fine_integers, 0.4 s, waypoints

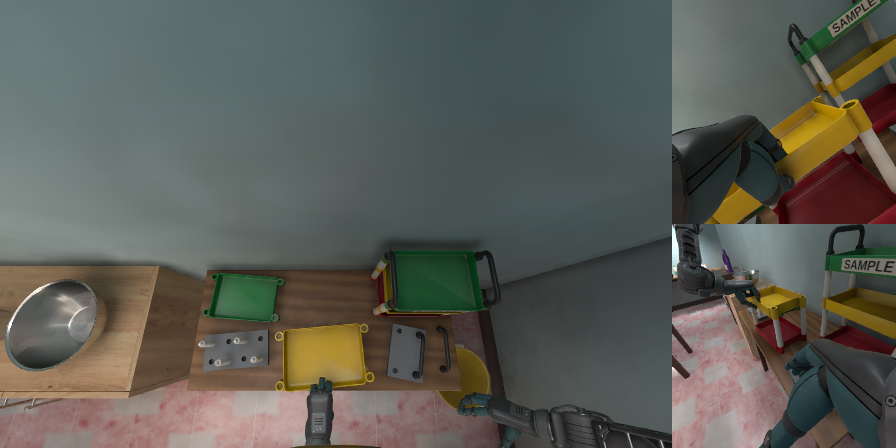R -22 -381 214, -50 36 -78, 69 71 -11, 96, tips 15 -12 123, 21 106 124, 4 106 125, -13 107 122. L 72 29 189, 40 1 -91, -91 -2 -40, 0, tips 15 -36 122, 22 -49 124, 6 -48 124, -10 -43 56. Base. Head 0 69. Camera 216 0 1079, 36 0 -93, 0 -100 0
-2191,-38100,21428,-9756,-22827,-1890,9600,1498,-1206,12306,2110,10569,12422,397,10636,12531,-1253,10673,12161,7248,2904,18906,-20154,19670,-4207,0,1529,-3639,12217,2247,-4915,12391,614,-4767,12441,-985,-4330,5569,0,0,0,8,12000

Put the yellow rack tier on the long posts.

-2213,-38090,21436,-9756,-22827,-1891,9600,1492,-1200,12307,2112,10562,12425,393,10631,12533,-1256,10666,12164,7210,2921,18993,-20093,19619,-4292,2195,1540,-2222,12341,2366,-6712,12521,626,-6872,12488,-985,-4130,5969,2,0,2,-21,12000
